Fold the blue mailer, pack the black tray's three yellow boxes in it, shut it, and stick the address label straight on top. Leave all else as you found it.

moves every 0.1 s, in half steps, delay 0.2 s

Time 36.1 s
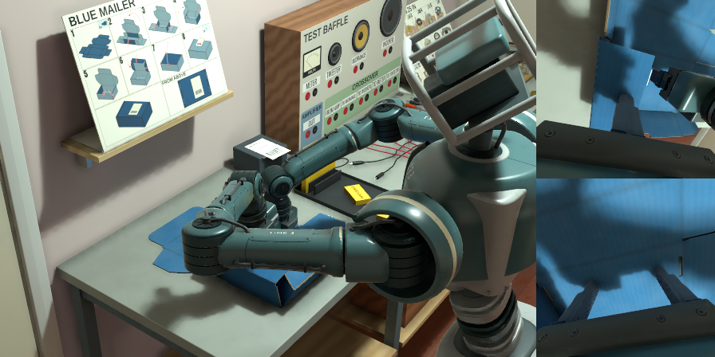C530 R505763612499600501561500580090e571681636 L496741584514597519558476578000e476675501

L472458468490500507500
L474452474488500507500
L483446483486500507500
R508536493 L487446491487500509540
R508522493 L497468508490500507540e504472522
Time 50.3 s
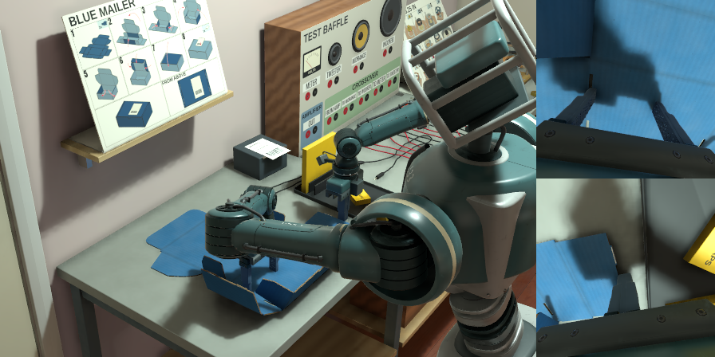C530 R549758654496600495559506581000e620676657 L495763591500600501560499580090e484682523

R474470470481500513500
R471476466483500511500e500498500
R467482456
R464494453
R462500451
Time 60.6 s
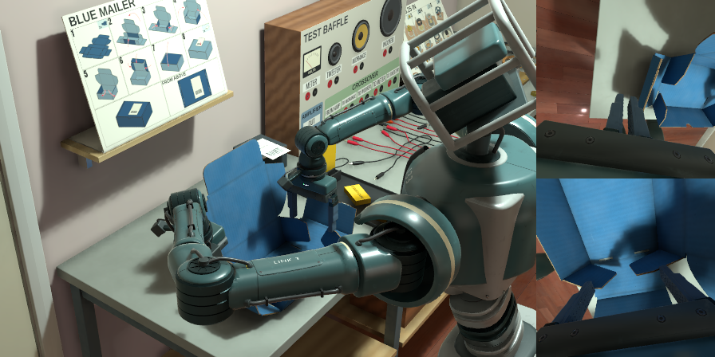C530 R527744624502600498421503561103e593671651 L470737547515597520559475577009e479674465

L505578508506500496500
L514558521506500498500
L525536534
L529510542500500500520
L527486538496500502500
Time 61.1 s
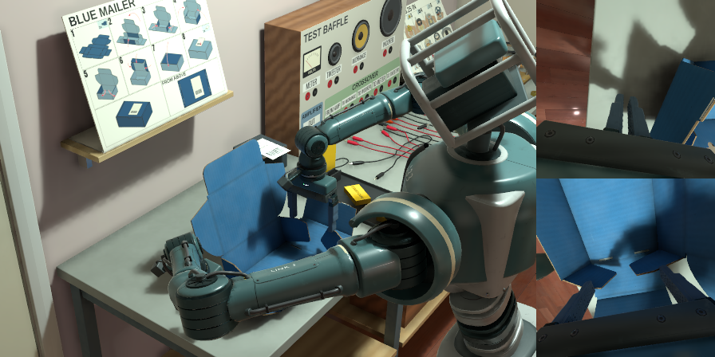C530 R527744624502600498421503561103e593671651 L472757549519595525558469575009e478680469

L518468531492500505528
L514456523491500509500
R504522498496500494489 L514452523489500509533
R500526496 L516456525487500511500e491468541
R495528492498500494481 L520462529485500511500
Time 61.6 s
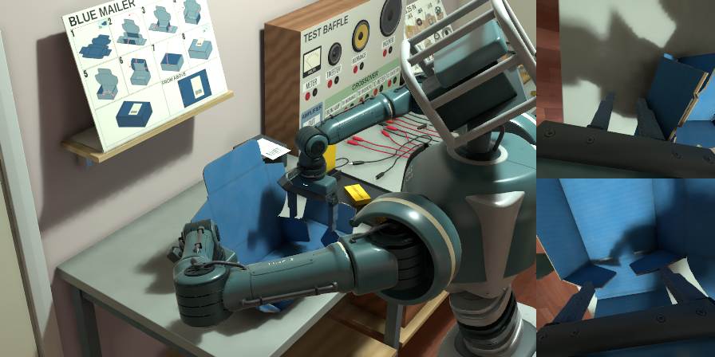C530 R527744624502600498421503561103e593671651 L478750557515597520559475577043e476677476

R493528490 L518472529485500511500
R493528490498498496489 L516484525489500509500
R491530493498498498500 L509494515492500505500
R493528490500498498491
R495530492502498500500
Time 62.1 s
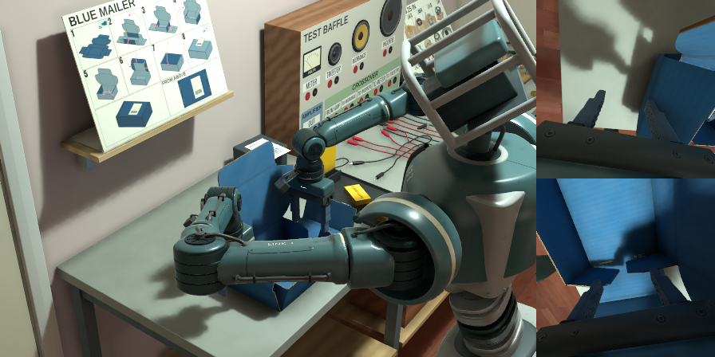C530 R525745622502600498421502561069e591672650 L483742564505600508561490579063e475672487

R496528494502498502491
R498530498502500504500 L498502502
R502526498502500504500
R504526498502498502500
R504524498500498498500
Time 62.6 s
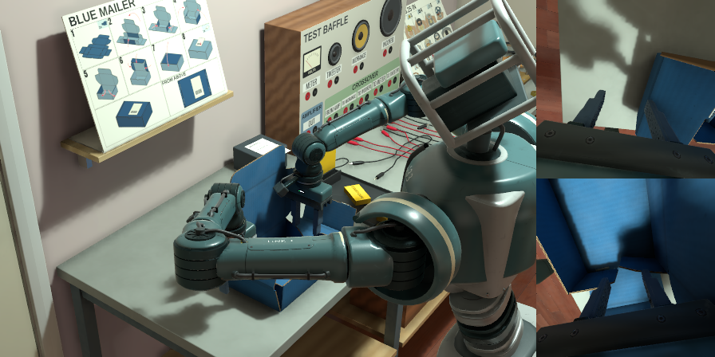C530 R523746621496600502421496561049e591672650 L483742564506600507561491579063e475672488

R506524498
hold
L498502504500500500507
R506526500 L505500512496500502500
R508528499 L514496523492500507500
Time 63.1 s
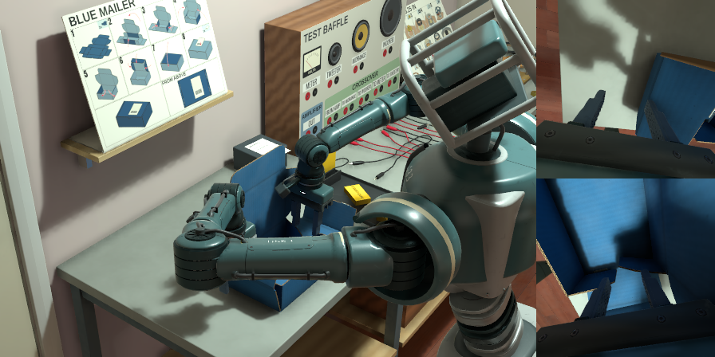C530 R523746621494600503421493561048e591672650 L483742564506600507561491579063e475672488

R508530501 L523498536491500509500
L529500544489500509500
L532504546
R508530499 L534508548498500502500
L520518533507500510500
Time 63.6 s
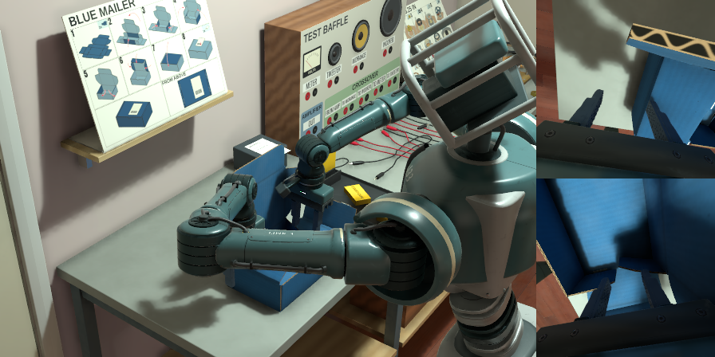C530 R523746621494600503421493561049e591672651 L488742571500600500561500579069e476671501

L505524520516500521500e500498502
L497528508522500526500
L495530508524500528500
L492534507522500528500
L492536507522500530500
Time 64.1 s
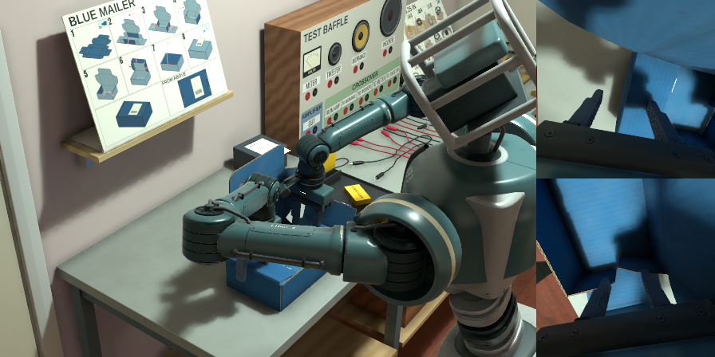C530 R523746621493600503421493561049e592672651 L491746576482598514561500579070e476672503

L492534505522500530500
L494532504522500528500
L494524504518500523500
L496518502511500515460
L496518502505500508460e502512504
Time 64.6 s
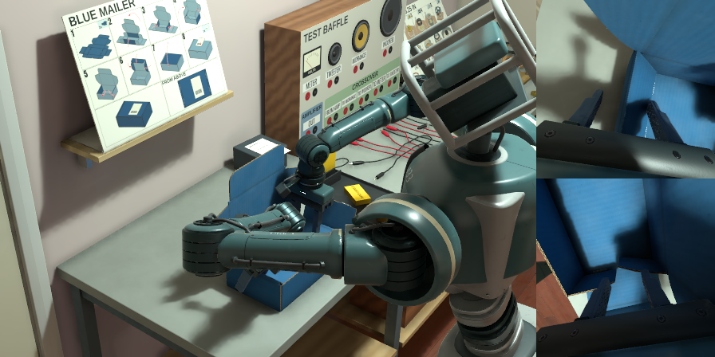C530 R523746621493600503421493561049e592672651 L490753577461587530561500579070e476678502

L498524500500500502460e502508506
L498524502500500500460
L498524500498500500460
L498520498
L496516496
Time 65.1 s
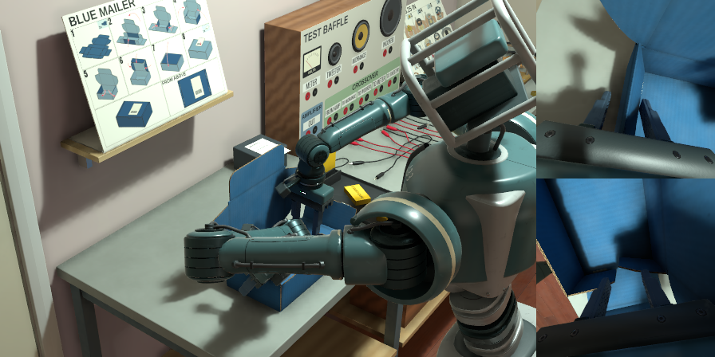C530 R523746621493600503421493561049e591672651 L490757578457583535561499579033e477681503

hold
hold
hold
hold
hold
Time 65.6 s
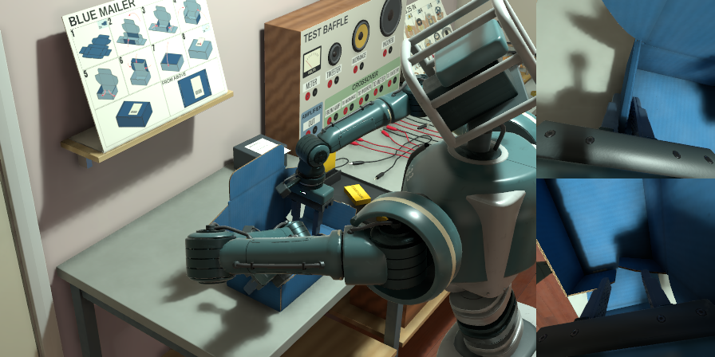C530 R523746621493600503421493561049e591672651 L490758578456584533561500579016e477681503

hold
hold
L496520498
L498528498
L498538498
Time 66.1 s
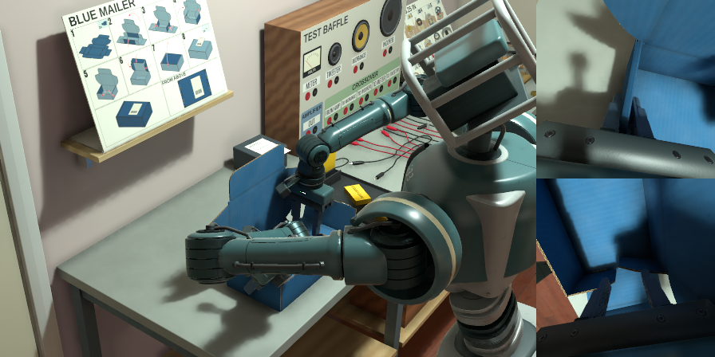C530 R523746621493600503421493561049e591672651 L490758578456584533561500579015e477681503

L498544498500500498500
L498546498
hold
hold
hold
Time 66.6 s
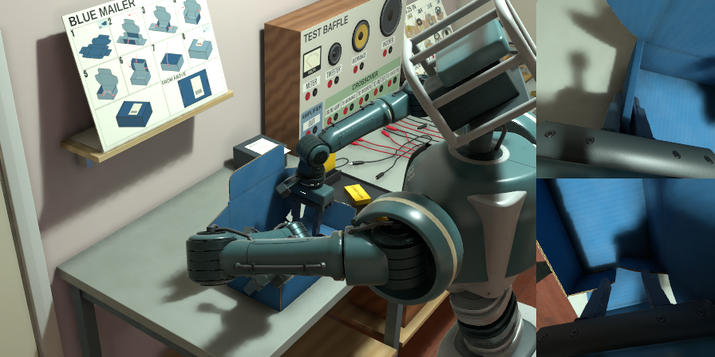C530 R523746621493600504421492561049e591672651 L490759578457584533561500580014e477682503

hold
L496530500
L496520500
L496508500
L496500500e500496500
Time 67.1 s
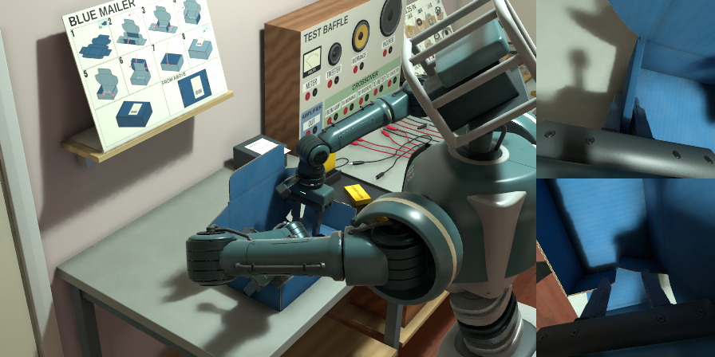C530 R523746621493600504421493561049e591672651 L490759578457585532560500580013e477682503

L498498500
hold
L496506502
L496512502
L496522500
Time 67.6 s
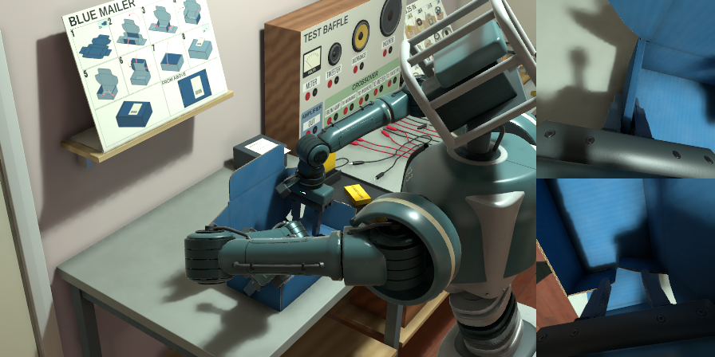C530 R523746621493600503421493561049e592672651 L490759577458585532560500580012e477681503

L496530500
L496536500
L496542498
L496542498
hold
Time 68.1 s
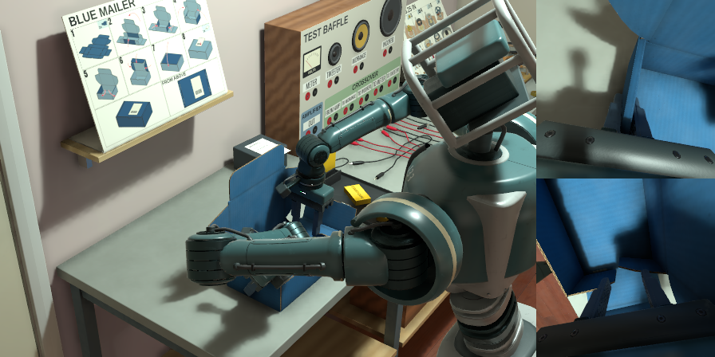C530 R523746621493600504421492560049e591672651 L490759577458584533560500580013e477682503

hold
hold
L496530498
L496520498
L496510500
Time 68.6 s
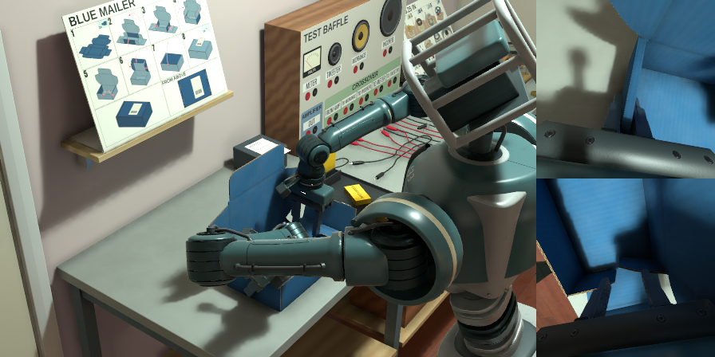C530 R523746621493600504421492560049e591672651 L490759577458585532560500580013e477682503

L496500500e500496500
L496498500502502504500
hold
hold
hold
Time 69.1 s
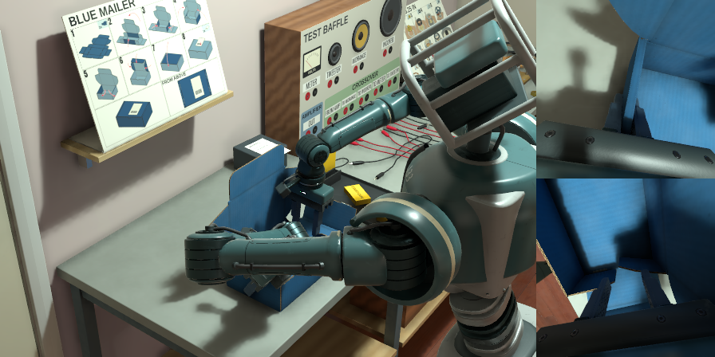C530 R523746621493600503421493560049e592672651 L490759577457584533561500580011e477681503

L498504500500502502494
L498504500500502502494
L498504500500500502495
L498504502500500502495
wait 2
L498504502500500502510
L498504502500500502507
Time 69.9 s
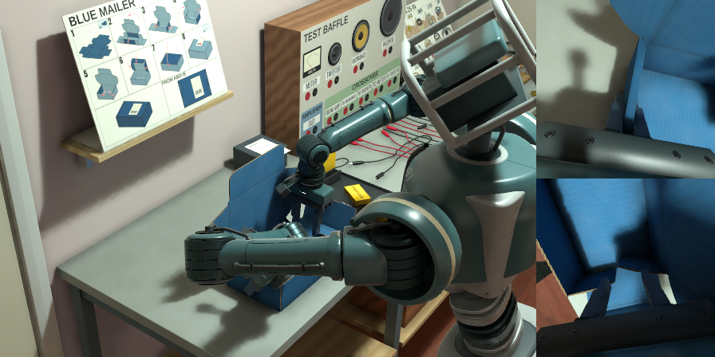C530 R523746621493600503421493560049e591672651 L490759577457584533561500579009e477681502

hold
hold
hold
hold
L498504502500500502495
hold
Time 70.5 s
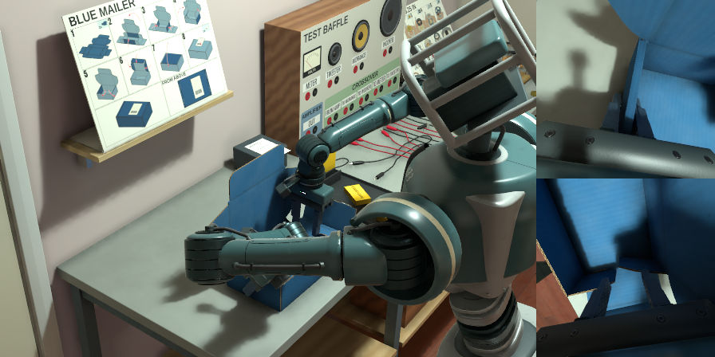C530 R523746621493600503421493560049e591672651 L490759577457584533561500579012e477681502

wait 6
L498512502
L498518502
L498526500
L498532500
L496538498
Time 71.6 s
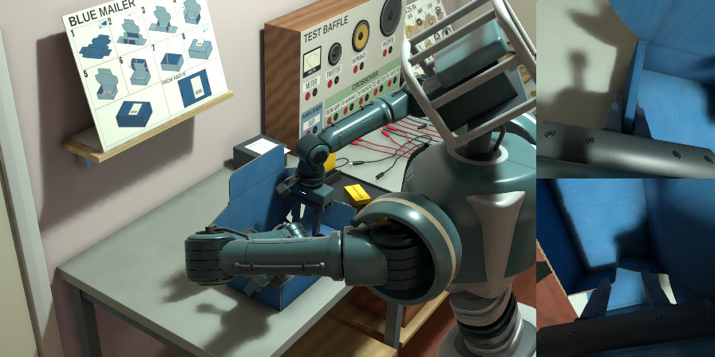C530 R523746621493600503421493560049e591672651 L490759577457584533561500579011e477682502

L496542498
hold
L494540498500500504497
L494540498
L494540500500500506495
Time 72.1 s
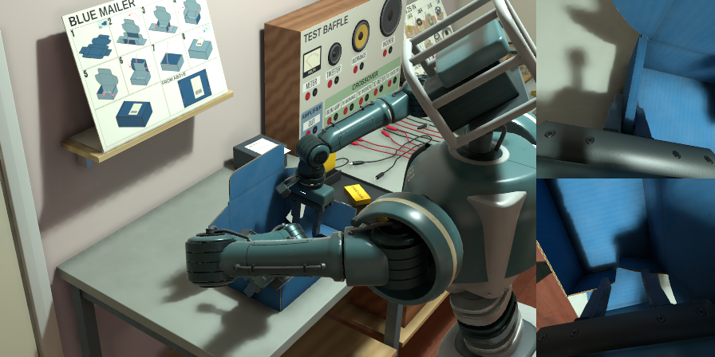C530 R523746621493600504421492560049e591672651 L490760577459585533561499579011e477682502

hold
hold
hold
hold
L494530500
